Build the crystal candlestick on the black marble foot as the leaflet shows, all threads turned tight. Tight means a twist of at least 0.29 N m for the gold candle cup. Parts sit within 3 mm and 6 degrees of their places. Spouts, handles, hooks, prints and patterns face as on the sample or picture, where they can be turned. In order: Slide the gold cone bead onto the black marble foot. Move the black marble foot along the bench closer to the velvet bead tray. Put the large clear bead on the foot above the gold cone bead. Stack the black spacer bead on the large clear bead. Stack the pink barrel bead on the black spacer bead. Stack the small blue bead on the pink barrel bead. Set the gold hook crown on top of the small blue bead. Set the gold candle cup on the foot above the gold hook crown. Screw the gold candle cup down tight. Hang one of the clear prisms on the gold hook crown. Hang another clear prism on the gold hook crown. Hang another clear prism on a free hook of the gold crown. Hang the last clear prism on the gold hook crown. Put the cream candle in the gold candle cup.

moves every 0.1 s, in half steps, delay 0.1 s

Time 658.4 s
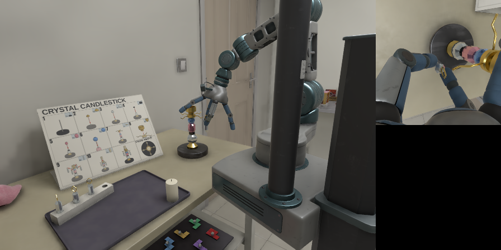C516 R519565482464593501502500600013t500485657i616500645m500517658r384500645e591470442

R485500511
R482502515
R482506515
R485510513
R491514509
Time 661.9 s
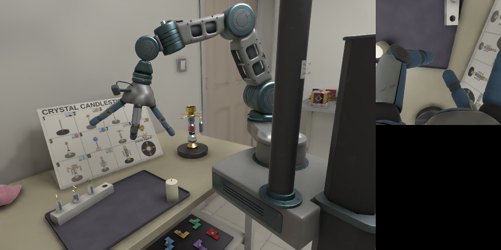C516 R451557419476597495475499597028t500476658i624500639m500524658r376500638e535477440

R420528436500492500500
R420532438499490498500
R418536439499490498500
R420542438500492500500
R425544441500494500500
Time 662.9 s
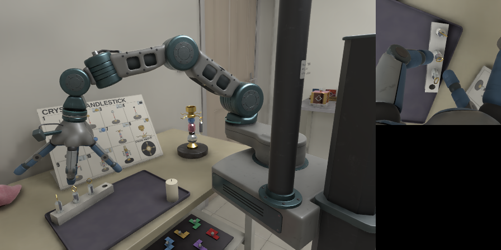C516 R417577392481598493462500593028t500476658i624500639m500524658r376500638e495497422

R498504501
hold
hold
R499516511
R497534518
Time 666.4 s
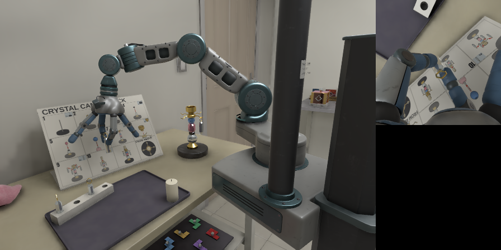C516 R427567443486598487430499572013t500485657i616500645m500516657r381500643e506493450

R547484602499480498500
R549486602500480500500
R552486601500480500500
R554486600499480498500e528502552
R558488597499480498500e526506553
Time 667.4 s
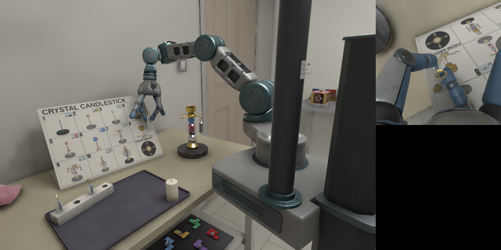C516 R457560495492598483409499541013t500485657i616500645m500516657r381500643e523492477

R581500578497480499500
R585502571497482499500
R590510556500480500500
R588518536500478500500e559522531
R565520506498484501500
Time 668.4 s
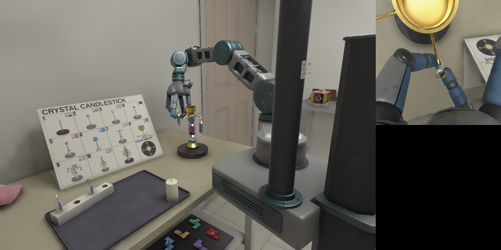C516 R487565511497598480401500516013t500485657i616500645m500516657r381500643e542497488

R503500497500504500500
R510498492500506500500
R515498487
R518500484
R518506484
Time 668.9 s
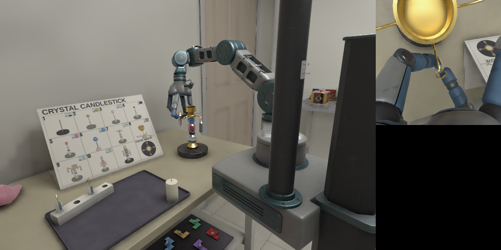C516 R489565509496598480402500519013t500485657i616500645m500516657r381500643e545497487

R516512486
R511514490
R506514494m500498499
R503510497t500501500m500499500
R502506499t500499500m500501500
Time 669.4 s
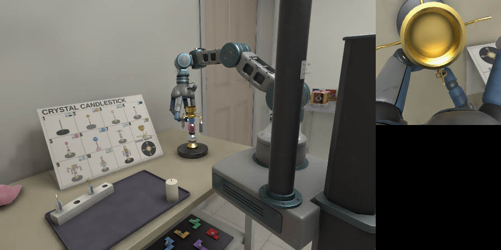C516 R492568506496598480402500519013t500485657i616500645m500516657r381500643e549499485

Rt500496500m500503500
Rt500494500m500505500
R500500500t500494500i504500497m500506500r498500498
Ri506500495m500504500r496500497
R499500503i506500495
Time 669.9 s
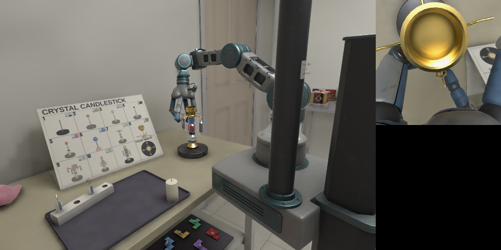C516 R492568506496598480402500519024t500478658i617500644m500522657r380500642e549500485

R498492520i505500496r497500497
R492482539501502502500t500499500i503500497m500501500
R473464545502502506500i502500498
R451448535503502509500r499500499
R434440503504504513500
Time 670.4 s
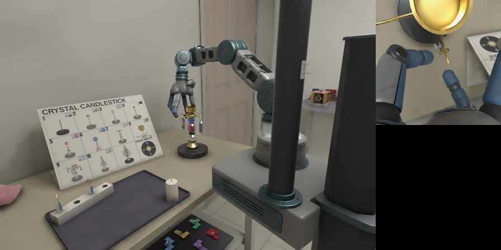C516 R489563514493598480402497520027t500477658i624500638m500523657r377500639e546496488

R427442470503506516500
R428444448503506516500
R429452437505504515500
R428464429505504515500e501494460
R432472423503504516500e501502464
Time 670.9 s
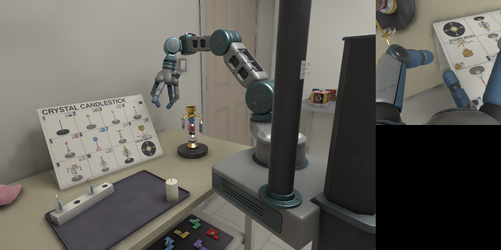C516 R469549503480597484404484524028t500477658i624500638m500524657r376500638e538488481

R434482421498504513500
R434494416495504510500
R437506413494502506500
R443514411492502503500
R445522411492502503500
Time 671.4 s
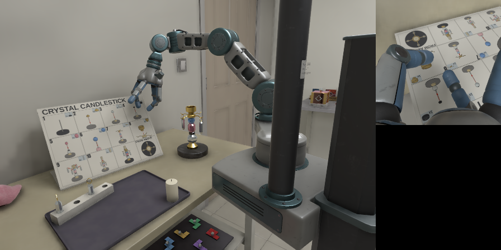C516 R451547481471594483407476527028t500477658i624500638m500524657r376500638e535488472

R449528410492502503500e473518471
R453530410492502503500e473520471
R455532410492502503500
R456534407492502503500
R460532406492500503500
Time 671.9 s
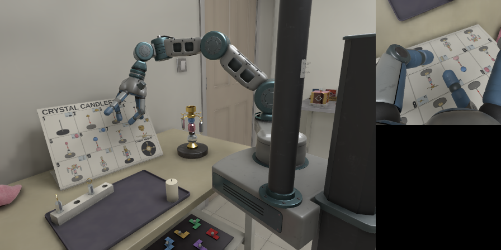C516 R438555457469592477408477531028t500477658i624500638m500524657r376500638e527491464

R467532406495500497500
R468532403497502491500
R471534400497500486500
R475534401497500484500
R480536401497500486500
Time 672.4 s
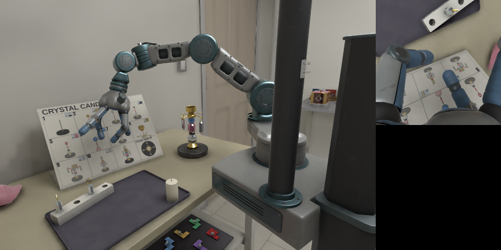C516 R429564428478594473406487532028t500477658i624500638m500524657r376500638e512495452

R482538403498500488500
R485542406498500488500e454526456
R487544416498500488500e451532459
R489542441499500490500
R493536466497502492500
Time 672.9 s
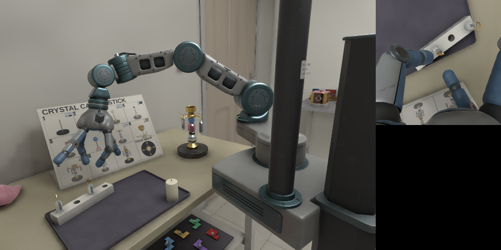C516 R425575407488595471406497533028t500477658i624500638m500524657r376500638e501500442

R497520486
hold
hold
hold
R491516505
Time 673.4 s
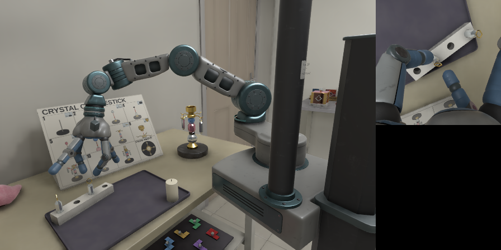C516 R424578404489595471406500534028t500477658i624500638m500524657r376500638e498502440

R484534508
R487548504
R494550502
R500548500
R501542502
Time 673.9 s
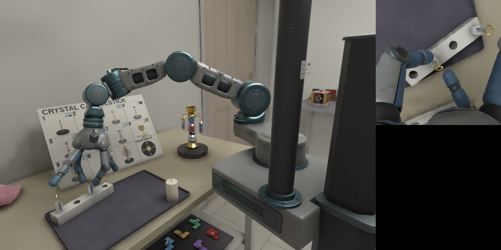C516 R422588405490595471406500533028t500477658i624500638m500524657r376500638e495507440

R501526502
hold
hold
Rt500506500m500494500
Rt500504499m500497499
Rt500502499i498500502m500497499r502500501
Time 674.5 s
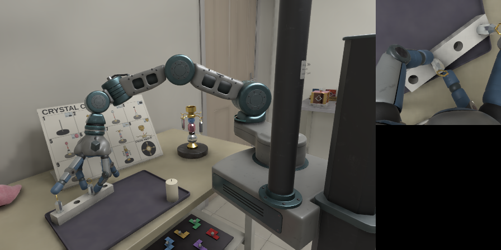C516 R422593405489595471406500534026t500477658i624500638m500523657r376500638e494509440

Rt500505500i500500499m500495500r500500499
Rt500504501m500496501r499500499
Ri501500499
Rt500503500
Rt500502498i499500501m500497498r502500502
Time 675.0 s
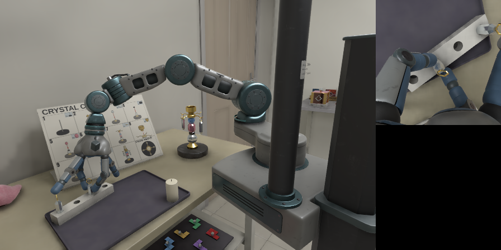C516 R422593405489595471406500534015t500484658i624500638m500517658r376500638e494509440

R500498500i497500503r505500504
R500486500t500503499i496500503m500494498r506500505
R502468499m500495498r506500505
R508446504502506499500i498500502
R518428511503514497500i496500503e534464506
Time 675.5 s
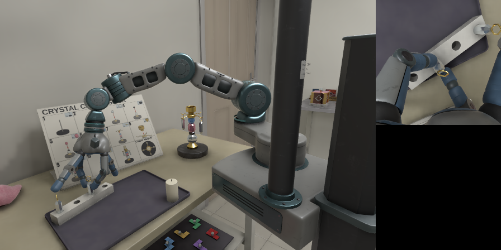C516 R422588405489595471406500534013t500484658i620500641m500517658r382500643e496506440

R544424525503520497500
R567432537501522497500
R582442544501520497500i498500501r501500501
R585450547501518497500
R586454549501518497500
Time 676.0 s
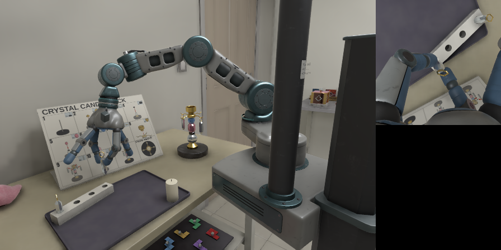C516 R437571413486596475413500550013t500484658i616500644m500517658r383500644e517492444

R589456553501520497500
R588458555503520497500
R585460558503520497500
R582460561501522497500
R580460564501522497500e589474508
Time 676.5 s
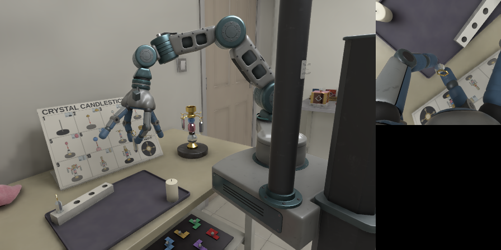C516 R458560426483596479423500564013t500484658i616500645m500517658r384500645e538482447

R579460566501520497500
R576460570500520500500
R571460573500522500500
R570462576499522498500
R570464576501520497500
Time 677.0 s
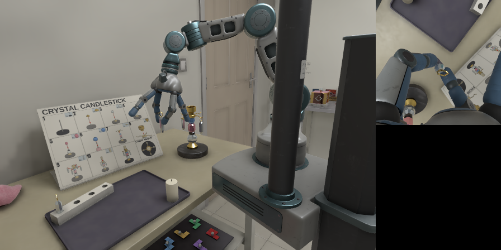C516 R478550444479596483438500578013t500484658i616500645m500517658r384500645e562474449

R568466578502520499500
R566468579500522500500
R566476584499524498500
R563488589500522500500
R561496589500522500500
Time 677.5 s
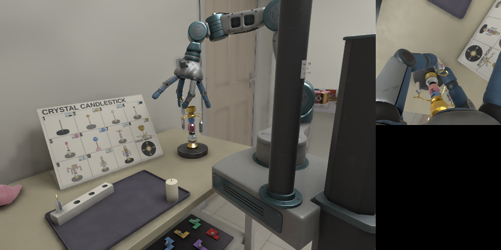C516 R498541467475596489456500590013t500484658i616500645m500517658r384500645e580471448

R558506590500522500500
R552516594500522500500
R547526596501522502500
R544534595501522502500e506516525
R539544590501522502500
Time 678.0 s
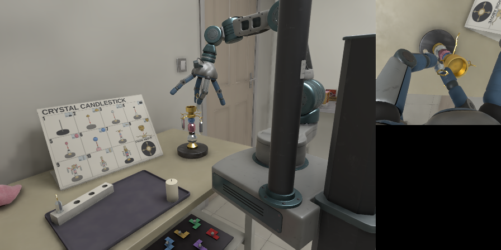C516 R512544489473596493473500596013t500484658i616500645m500517658r384500645e584472451

R533552586501520502500
R519564576501520502500
R506572557501520502500
R496562531501516502500
R488544508501508502500
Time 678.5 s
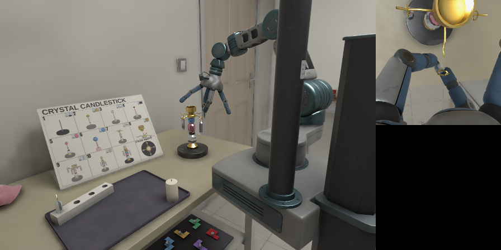C516 R519559511470595497492500600013t500484658i616500645m500517658r384500645e582477460

R489524497
hold
hold
hold
R496500495500496500500
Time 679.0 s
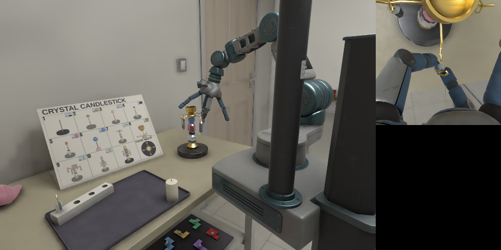C516 R517565512469595498495500600013t500484658i616500645m500517658r384500645e580478462

R491502491500490500500
R485502486
R484502482
R485506482
R486510484
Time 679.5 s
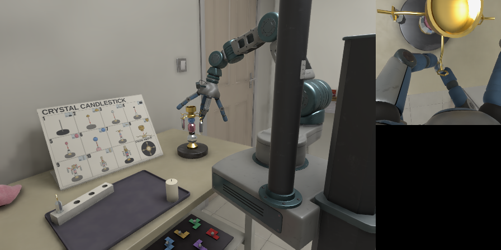C516 R514566508469595497491500600013t500484658i616500645m500517658r384500645e579478461

R488512489
R494514494m500497499
R497510497t500501500m500499500
R499506498t500499500m500501500
R500502500t500496500m500503500
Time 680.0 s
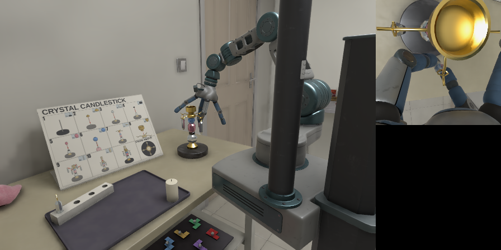C516 R512568506469595497491500600013t500484658i616500645m500517658r384500645e578478461

Rt500494500m500505500
Rt500493499i504500497m500506499r496500497
Rt500496499i506500496m500504499r494500495
Ri507500495m500501500r494500495
R506498500i505500496r496500496
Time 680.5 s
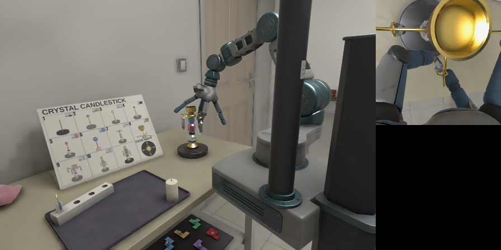C516 R512569506469595497491500600027t500477657i620500642m500523657r380500642e578478461

R525490504r497500497
R543478503502498499500t500499500m500501500
R548462486504490499500i501500499
R538450462508482497500
R511444437511476496500
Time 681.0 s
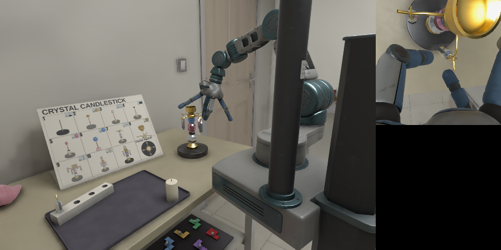C516 R521563505470595498486498599028t500476657i623500639m500523658r376500638e585475454

R485446418513472494500
R463450409513470494500
R454454406511470496500
R452456406511472496500
R450458407513472494500e498498475
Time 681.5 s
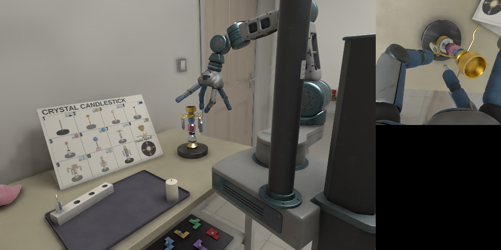C516 R515550485473596502464488592028t500476657i624500638m500524658r376500638e589471443

R444464407513472494500
R439470406511472496500
R434478408511470496500
R432486411511470494500
R430492410510470492500e430500525
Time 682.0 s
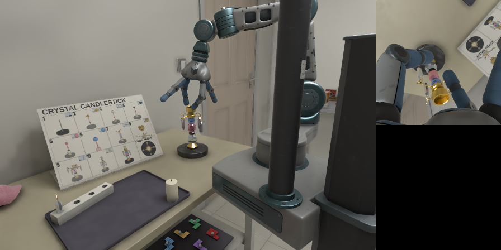C516 R500541461477597506441480578028t500476657i624500638m500524658r376500638e585470440

R427496413510472492500e417500521
R424504416510472492500e406502508
R423506414511472494500
R423506414511472494500
R422508416510470492500
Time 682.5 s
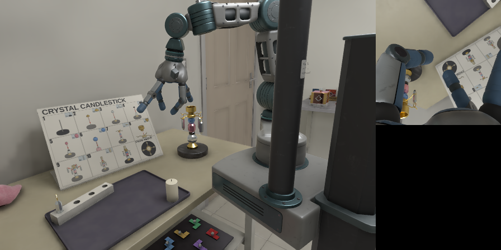C516 R481541438481598510421479558028t500476657i624500638m500524658r376500638e563471443

R422510418510470492500
R420516419511472494500
R419522422511472494500
R417526427511470494500
R416532431510470492500
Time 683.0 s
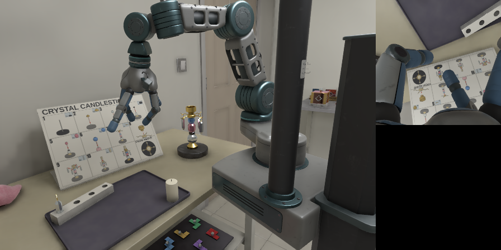C516 R460544416485598515407481533028t500476657i624500638m500524658r376500638e533476432

R417540433508470493500
R416546437508472493500
R415550442508472493500
R414552444508472491500
R415554446508472491500
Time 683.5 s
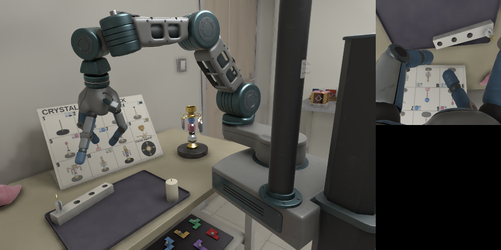C516 R435557398490598519401489503028t500476657i624500638m500524658r376500638e501487411

R415556448506476494500
R418558449507478496500
R423560454507476496500
R434558459506474494500
R456548475505480496500
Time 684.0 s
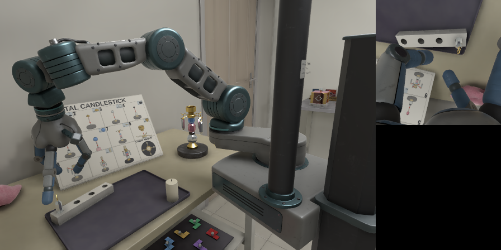C516 R415571386492597523402497482028t500476657i624500638m500524658r376500638e483497394

R477534487504486499500
R491516499502492499500
hold
hold
hold
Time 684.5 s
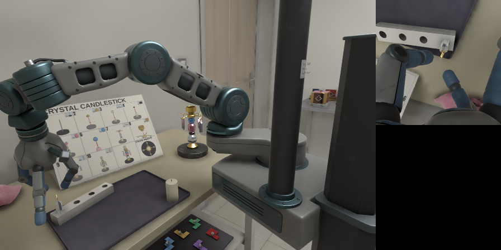C516 R409578383493597525404501471028t500476657i624500638m500524658r376500638e477503387

hold
R500504500500506500500
R497508499500514500500
R497512499500522500500
R499516496500524500500
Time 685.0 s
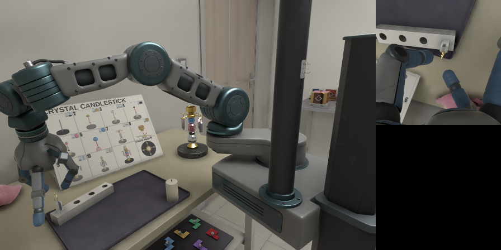C516 R409579383494597525403500476028t500476657i624500638m500524658r376500638e476504387

R500522500500522500500
R498526501501516502500
R500534500e496530506
R500540500
R500540500
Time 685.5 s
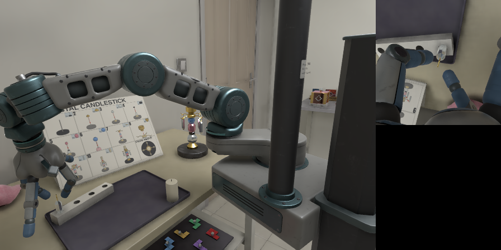C516 R409586382498596526400500492028t500476657i624500638m500524658r376500638e474510385

R500534500
R500520500
hold
hold
R500500500t500505500m500494500
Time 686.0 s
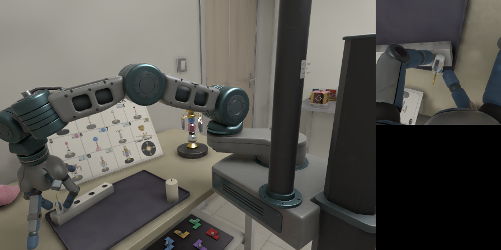C516 R409593382497596526400500492028t500476657i624500638m500524658r376500638e473515386

Rt500511500m500488500
Rt500511500
Rt500502499i499500501m500496498r502500502
Rt500501499i498500502m500496498r504500504
Ri497500503m500496497r505500505
